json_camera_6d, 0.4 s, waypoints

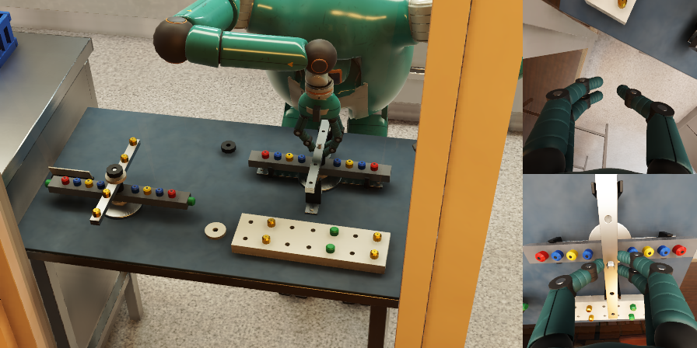R 128 -62 1882, 4 76 65, 98 10 -18, 14, tips 0 -15 145, 12 16 146, -12 16 147. L 370 31 1680, 3 77 64, -16 -63 76, 19, tips 0 19 145, 12 -17 147, -12 -17 146. Base. Camera 1303, -4 -75 -66
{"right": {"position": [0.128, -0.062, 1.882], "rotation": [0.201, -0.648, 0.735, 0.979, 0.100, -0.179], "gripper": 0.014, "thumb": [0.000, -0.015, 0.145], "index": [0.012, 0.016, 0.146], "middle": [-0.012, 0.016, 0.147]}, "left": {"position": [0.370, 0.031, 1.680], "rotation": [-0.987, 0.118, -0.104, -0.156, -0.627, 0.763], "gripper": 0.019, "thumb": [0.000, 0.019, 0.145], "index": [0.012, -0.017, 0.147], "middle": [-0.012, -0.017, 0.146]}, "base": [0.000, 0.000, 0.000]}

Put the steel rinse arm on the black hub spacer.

{"right": {"position": [0.129, -0.053, 1.890], "rotation": [0.200, -0.647, 0.735, 0.979, 0.100, -0.178], "gripper": 0.021, "thumb": [0.000, -0.019, 0.146], "index": [0.012, 0.020, 0.146], "middle": [-0.012, 0.020, 0.147]}, "left": {"position": [0.369, 0.031, 1.680], "rotation": [-0.988, 0.118, -0.104, -0.156, -0.627, 0.763], "gripper": 0.019, "thumb": [0.000, 0.018, 0.145], "index": [0.012, -0.017, 0.147], "middle": [-0.012, -0.017, 0.146]}, "base": [0.000, 0.000, 0.000]}
